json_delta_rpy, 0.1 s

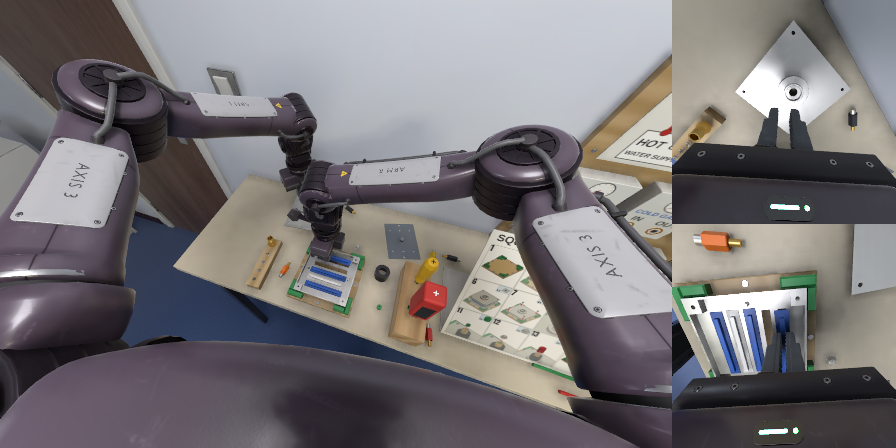R 429 86 55, 0 0 -100, 99 -16 0, 5. L 594 189 100, 0 0 -100, 58 -82 0, 14. Base. Camera 129 14 635, 58 9 -81, 16 -99 0

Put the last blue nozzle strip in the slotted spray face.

{"right": {"position": {"x": -0.1, "y": 0.1, "z": -1.0}, "rotation": {"roll": -0.1, "pitch": 0.0, "yaw": -0.5}, "grip": 0.00}}
